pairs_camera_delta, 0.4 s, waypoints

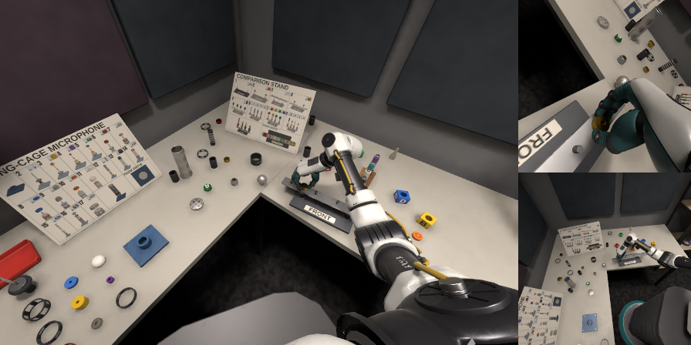R 171 50 825, 1 66 75, -98 -12 12, 19, tips 15 27 124, 24 60 125, 6 63 125, -10 43 56, -22 41 51. Base. Head -18 48. Camera 736, 0 -67 -75

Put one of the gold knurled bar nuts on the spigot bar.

position x=-1 y=+0 z=+0 rotation rx=+0.1 ry=+32.4 rz=+36.9 grip=-15 thumb thumb_x=+2 thumb_y=+19 thumb_z=-6 index index_x=-2 index_y=-10 index_z=-4 middle middle_x=+0 middle_y=-7 middle_z=-3 ring ring_x=+0 ring_y=+0 ring_z=+0 little little_x=+0 little_y=+0 little_z=+0
